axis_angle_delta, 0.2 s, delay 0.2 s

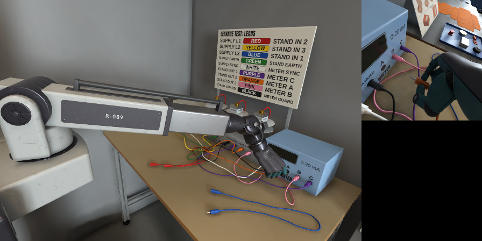R 645 -460 72, 36 5 -93, -21 -97 -13, 0, tips 18 36 104, 20 59 104, 7 32 70, -8 28 64, -17 31 56. Base. Camera -73 -614 557, 70 61 -38, 66 -75 1

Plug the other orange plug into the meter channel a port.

position: 1.1 -0.7 -0.5; thumb: 0.1 1.0 -0.6; index: 0.1 -0.8 -0.5; middle: 0.0 0.0 0.0; ring: 0.0 0.0 -0.1; little: 0.0 0.0 0.0
base: 0.0 0.0 0.0
